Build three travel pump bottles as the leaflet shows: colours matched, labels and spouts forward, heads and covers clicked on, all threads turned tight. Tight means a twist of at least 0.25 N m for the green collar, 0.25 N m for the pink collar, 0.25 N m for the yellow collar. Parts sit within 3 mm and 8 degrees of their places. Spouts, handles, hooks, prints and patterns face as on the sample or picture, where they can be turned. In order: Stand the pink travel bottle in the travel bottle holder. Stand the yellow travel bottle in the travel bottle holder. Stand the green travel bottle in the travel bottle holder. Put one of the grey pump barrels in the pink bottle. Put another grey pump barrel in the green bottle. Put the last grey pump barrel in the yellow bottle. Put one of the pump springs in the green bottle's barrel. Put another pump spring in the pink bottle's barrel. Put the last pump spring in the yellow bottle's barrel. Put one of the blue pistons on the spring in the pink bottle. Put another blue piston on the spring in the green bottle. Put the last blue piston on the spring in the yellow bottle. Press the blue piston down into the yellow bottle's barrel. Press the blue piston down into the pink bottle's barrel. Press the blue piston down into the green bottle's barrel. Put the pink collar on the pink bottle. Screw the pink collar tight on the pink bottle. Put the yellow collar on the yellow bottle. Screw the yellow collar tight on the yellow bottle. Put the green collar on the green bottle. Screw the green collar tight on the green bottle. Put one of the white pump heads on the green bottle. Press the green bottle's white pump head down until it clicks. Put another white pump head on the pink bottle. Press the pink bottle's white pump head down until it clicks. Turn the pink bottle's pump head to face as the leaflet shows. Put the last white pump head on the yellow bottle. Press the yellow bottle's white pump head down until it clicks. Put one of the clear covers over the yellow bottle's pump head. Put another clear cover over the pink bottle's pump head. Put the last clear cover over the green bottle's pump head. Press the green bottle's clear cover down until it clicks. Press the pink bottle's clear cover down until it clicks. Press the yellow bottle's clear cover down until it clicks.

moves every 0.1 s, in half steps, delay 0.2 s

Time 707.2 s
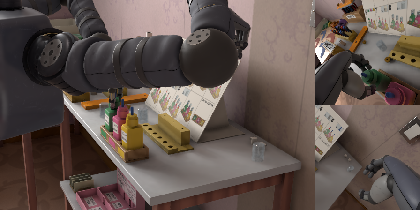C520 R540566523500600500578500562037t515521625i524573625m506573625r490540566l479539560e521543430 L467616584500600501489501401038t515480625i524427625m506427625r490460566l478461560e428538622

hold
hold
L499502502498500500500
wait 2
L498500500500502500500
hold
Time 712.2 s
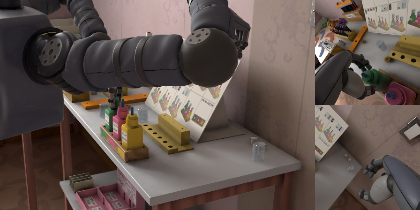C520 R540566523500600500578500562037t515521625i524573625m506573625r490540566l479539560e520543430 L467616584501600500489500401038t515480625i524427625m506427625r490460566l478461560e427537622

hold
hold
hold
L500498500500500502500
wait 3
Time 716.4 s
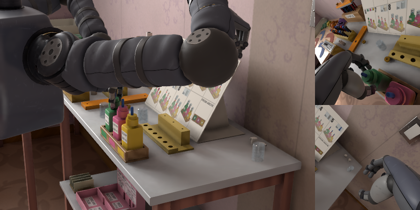C520 R540566523500600500578500562037t515521625i524573625m506573625r490540566l479539560e520543430 L467616584500600500489500401038t515480625i524427625m506427625r490460566l478461560e428538622

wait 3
L500498500
L500498498501500498500
hold
hold
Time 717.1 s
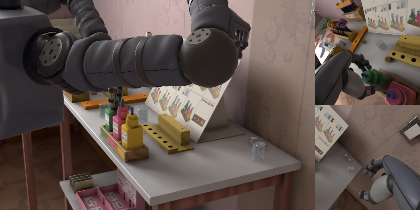C520 R540566523500600500578500562037t515521625i524573625m506573625r490540566l479539560e520543430 L467616584500600500489500401038t515480625i524427625m506427625r490460566l478461560e428537622

hold
hold
hold
L500502502498500500500
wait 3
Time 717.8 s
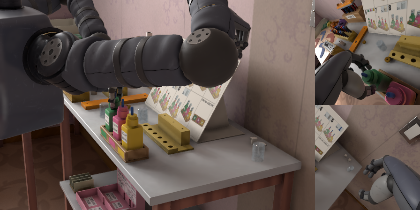C520 R540566523500600500578500562037t515521625i524573625m506573625r490540566l479539560e520543430 L467616584500600500489500401038t515480625i524427625m506427625r490460566l478461560e428538622

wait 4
L500500498
hold
hold
hold
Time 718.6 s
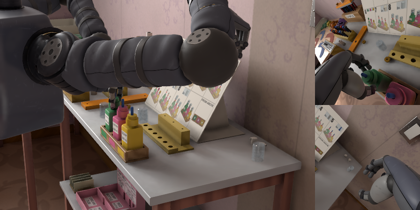C520 R540566523500600500578500562037t515521625i524573625m506573625r490540566l479539560e520543430 L467616584500600500489500401038t515480625i524427625m506427625r490460566l478461560e428538622

hold
hold
L500498500
hold
L500498502500500502500
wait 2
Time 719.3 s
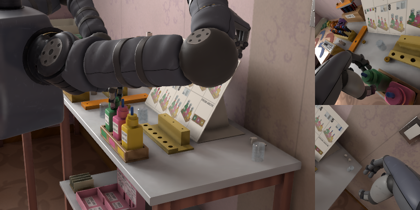C520 R540566523500600500578500562037t515521625i524573625m506573625r490540566l479539560e520543430 L467616584500600500489500401038t515480625i524427625m506427625r490460566l478461560e428538622

hold
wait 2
L498502499500500498500
hold
hold
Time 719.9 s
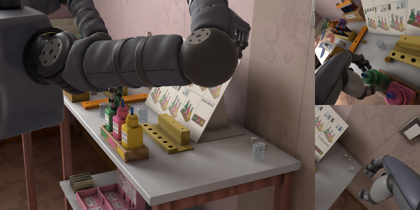C520 R540566523500600500578500562037t515521625i524573625m506573625r490540566l479539560e520543430 L467616584499600500489500401038t515480625i524427625m506427625r490460566l478461560e428537622

hold
hold
hold
hold
L500500502
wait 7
L500498498
hold
hold
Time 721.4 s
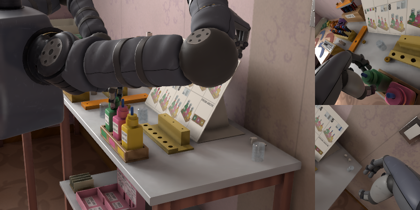C520 R540566523500600500578500562037t515521625i524573625m506573625r490540566l479539560e520543430 L467616584500600500489500401038t515480625i524427625m506427625r490460566l478461560e428538622

hold
hold
hold
hold
L500502502
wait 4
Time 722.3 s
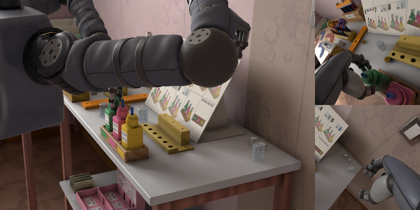C520 R540566523500600500578500562037t515521625i524573625m506573625r490540566l479539560e520543430 L467616584500600500489500401038t515480625i524427625m506427625r490460566l478461560e428538622

hold
L498498499500500502500
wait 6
L500500500501500498500
hold
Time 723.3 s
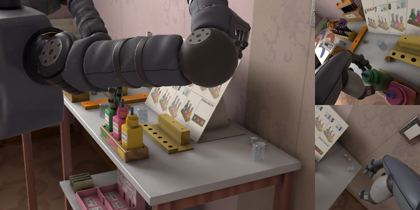C520 R540566523500600500578500562037t515521625i524573625m506573625r490540566l479539560e520543430 L467616584499600500489500401038t515480625i524427625m506427625r490460566l478461560e428538622

hold
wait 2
L500500502498500500500
hold
L500500500
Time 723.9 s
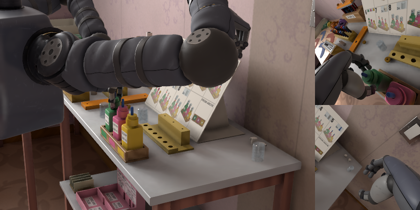C520 R540566523500600500578500562037t515521625i524573625m506573625r490540566l479539560e520543430 L467616584500600501489501401038t515480625i524427625m506427625r490460566l478461560e428538622

hold
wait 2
L500500500
hold
hold
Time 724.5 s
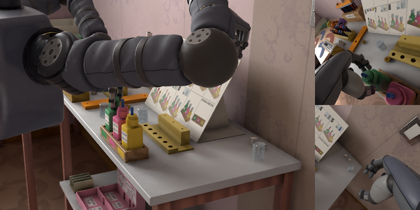C520 R540566523500600500578500562037t515521625i524573625m506573625r490540566l479539560e520543430 L467616584500600500489500401038t515480625i524427625m506427625r490460566l478461560e428538622

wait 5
L500500498
L500500498500500502500
hold
hold
hold
hold
L499500502
L499500502500500498500
hold
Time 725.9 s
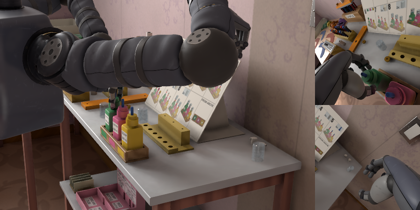C520 R540566523500600500578500562037t515521625i524573625m506573625r490540566l479539560e520543430 L467616584499600500489500401038t515480625i524427625m506427625r490460566l478461560e428538622

hold
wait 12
L500498498502500500500
hold
hold
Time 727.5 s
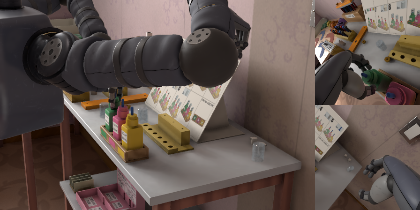C520 R540566523500600500578500562037t515521625i524573625m506573625r490540566l479539560e520543430 L467616584500600500489500401038t515480625i524427625m506427625r490460566l478461560e428538622

L500500500
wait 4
L500502502
L500502502498500500500
hold
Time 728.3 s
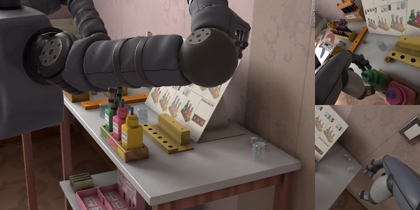C520 R540566523500600500578500562037t515521625i524573625m506573625r490540566l479539560e520543430 L467616584500600501489501401038t515480625i524427625m506427625r490460566l478461560e428538622

hold
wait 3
L498498500
hold
hold
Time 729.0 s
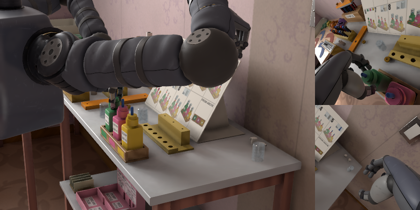C520 R540566523500600500578500562037t515521625i524573625m506573625r490540566l479539560e520543430 L467616584500600500489500401038t515480625i524427625m506427625r490460566l478461560e428538622

L500500500
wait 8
L500500500
hold
hold
L500502498
hold
L500500500
hold
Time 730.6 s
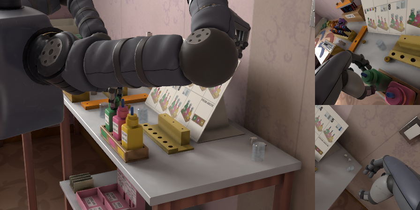C520 R540566523500600500578500562037t515521625i524573625m506573625r490540566l479539560e520543430 L467616584500600500488500401038t515480625i524427625m506427625r490460566l478461560e428538622

hold
hold
hold
L500498500
L500498502
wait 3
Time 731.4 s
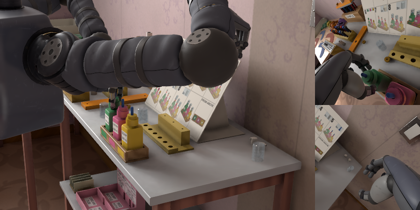C520 R540566523500600500578500562037t515521625i524573625m506573625r490540566l479539560e520543430 L467616584500600500489500401038t515480625i524427625m506427625r490460566l478461560e428538622

hold
hold
L498500499
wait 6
L500500500502498500500
hold
L500500500500500500500
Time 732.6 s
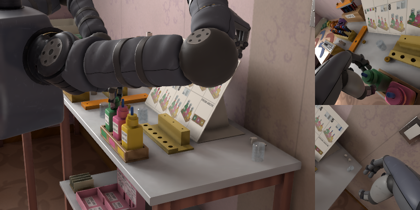C520 R540566523500600500578500562037t515521625i524573625m506573625r490540566l479539560e520543430 L467616584500600500489500401038t515480625i524427625m506427625r490460566l478461560e428538622

hold
hold
hold
hold
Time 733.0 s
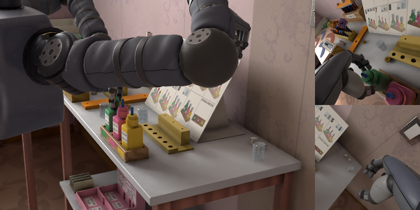C520 R540566523500600500578500562037t515521625i524573625m506573625r490540566l479539560e520543430 L467616584500600500489500401038t515480625i524427625m506427625r490460566l478461560e428538622

hold
L498500500500502500500
hold
hold
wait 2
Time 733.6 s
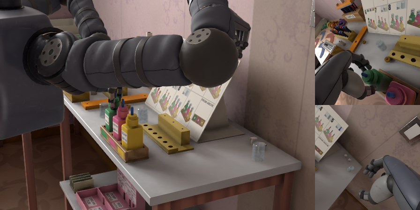C520 R540566523500600500578500562037t515521625i524573625m506573625r490540566l479539560e520543430 L467616584500600500488500401038t515480625i524427625m506427625r490460566l478461560e428538622

hold
L502500501498500500500
hold
L500500500
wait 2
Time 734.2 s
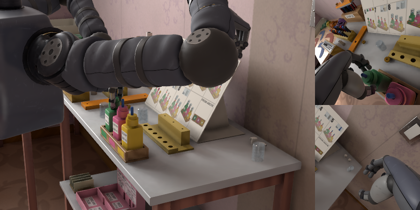C520 R540566523500600500578500562037t515521625i524573625m506573625r490540566l479539560e520543430 L467616584500600499488499401038t515480625i524427625m506427625r490460566l478461560e427538623

hold
hold
L500500500500498500500
L500500498502498500500
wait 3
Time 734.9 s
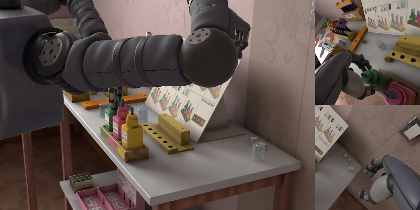C520 R540566523500600500578500562037t515521625i524573625m506573625r490540566l479539560e520543430 L467616584500600500489500401038t515480625i524427625m506427625r490460566l478461560e428538622

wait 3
L498500500
L499500502498502500500
hold
L498498500500500500500
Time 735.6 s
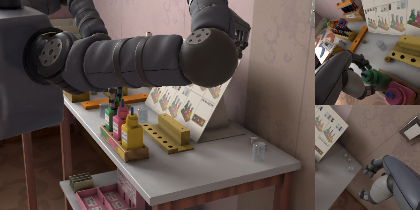C520 R540566523500600500578500562037t515521625i524573625m506573625r490540566l479539560e520543430 L467616584500600500489500401038t515480625i524427625m506427625r490460566l478461560e428538622

hold
L500500500
hold
hold
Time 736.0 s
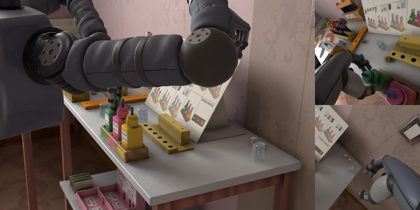C520 R540566523500600500578500562037t515521625i524573625m506573625r490540566l479539560e520543430 L467616584500600500488500401038t515480625i524427625m506427625r490460566l478461560e427538622

L500500500
hold
L501500498
hold
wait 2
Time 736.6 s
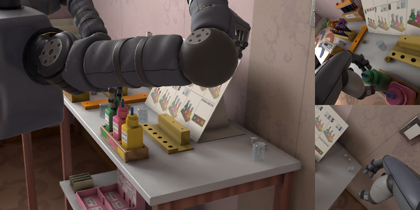C520 R540566523500600500578500562037t515521625i524573625m506573625r490540566l479539560e520543430 L467616584500600500488500401038t515480625i524427625m506427625r490460566l478461560e428538622

hold
hold
hold
L499500502
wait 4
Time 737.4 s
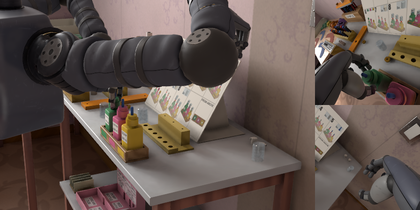C520 R540566523500600500578500562037t515521625i524573625m506573625r490540566l479539560e520543430 L467616584500600500488500401038t515480625i524427625m506427625r490460566l478461560e427538622

hold
L500500498
L500500498502500500500
hold
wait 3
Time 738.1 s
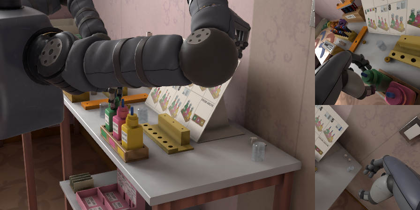C520 R540566523500600500578500562037t515521625i524573625m506573625r490540566l479539560e520543430 L467616584500600501488501401038t515480625i524427625m506427625r490460566l478461560e428538622

L500498500
L500498500498500500500
hold
hold
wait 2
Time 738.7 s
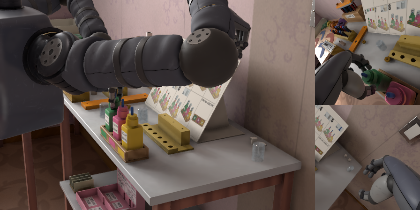C520 R540566523500600500578500562037t515521625i524573625m506573625r490540566l479539560e520543430 L467616584500600500488500401038t515480625i524427625m506427625r490460566l478461560e428538622

hold
L500502500
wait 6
L500498502
hold
hold
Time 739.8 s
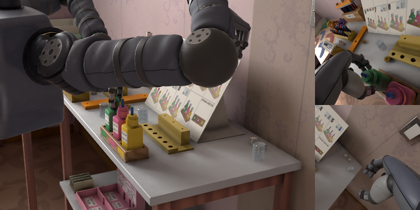C520 R540566523500600500578500562037t515521625i524573625m506573625r490540566l479539560e520543430 L467616584500600500488500401038t515480625i524427625m506427625r490460566l478461560e428538622

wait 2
L498500500
L498500499
L498500499501498498500
hold
L500500500500500500500
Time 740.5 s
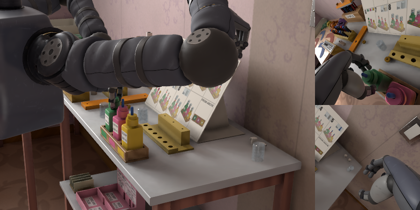C520 R540566523500600500578500562037t515521625i524573625m506573625r490540566l479539560e520543430 L467616584501600500489500401038t515480625i524427625m506427625r490460566l478461560e428538622

hold
L500500500
hold
hold
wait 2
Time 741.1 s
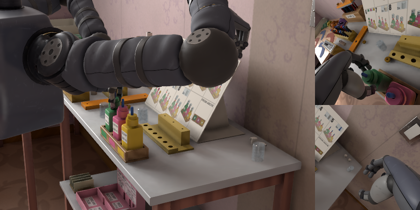C520 R540566523500600500578500562037t515521625i524573625m506573625r490540566l479539560e520543430 L467616584501600500489500401038t515480625i524427625m506427625r490460566l478461560e428538622

hold
hold
L500500500
hold
L500500500499502502500
hold
hold
L500500500
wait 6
L500500502501498498500
hold
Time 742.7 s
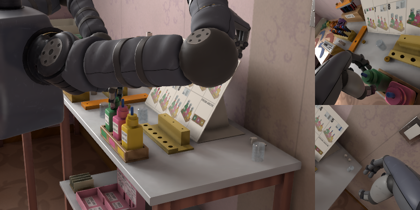C520 R540566523500600500578500562037t515521625i524573625m506573625r490540566l479539560e520543430 L467616584499600500488500401038t515480625i524427625m506427625r490460566l478461560e428538622

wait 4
L498498499
L498498499500502502500
hold
L500500500500500500500
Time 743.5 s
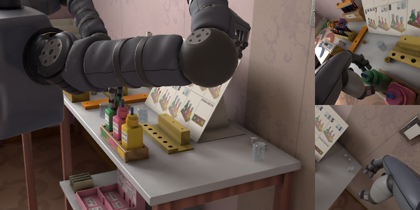C520 R540566523500600500578500562037t515521625i524573625m506573625r490540566l479539560e520543430 L467616584500600500489500401038t515480625i524427625m506427625r490460566l478461560e428538622

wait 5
L500502500
hold
hold
hold
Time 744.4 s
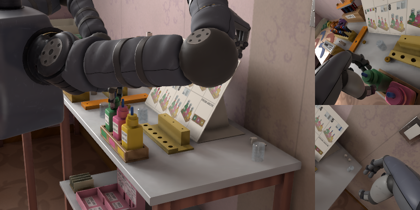C520 R540566523500600500578500562037t515521625i524573625m506573625r490540566l479539560e520543430 L467616584500600500488500401038t515480625i524427625m506427625r490460566l478461560e428538622

hold
hold
L500498500498500499500
hold
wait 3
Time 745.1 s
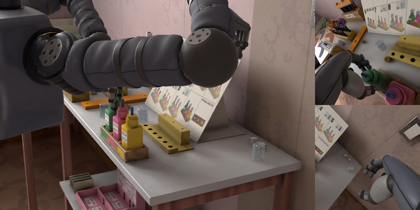C520 R540566523500600500578500562037t515521625i524573625m506573625r490540566l479539560e520543430 L467616584501600499488499401038t515480625i524427625m506427625r490460566l478461560e427538623

hold
L500500502
L500500502502498501500e504490493
Le505494495
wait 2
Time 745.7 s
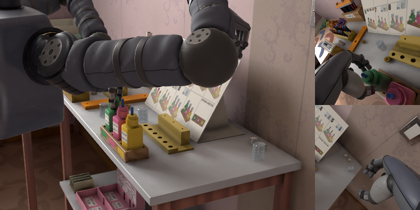C520 R540566523500600500578500562037t515521625i524573625m506573625r490540566l479539560e520543430 L467616584500600500489500401038t515480625i524427625m506427625r490460566l478461560e428538622

hold
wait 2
L500500498500502500500
hold
hold
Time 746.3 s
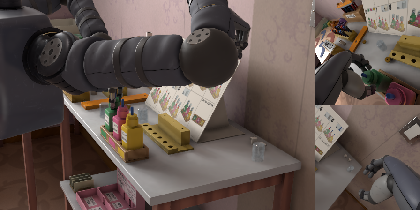C520 R540566523500600500578500562037t515521625i524573625m506573625r490540566l479539560e520543430 L467616584500600500489500401038t515480625i524427625m506427625r490460566l478461560e428538622

hold
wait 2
L498500500498500500500
hold
hold
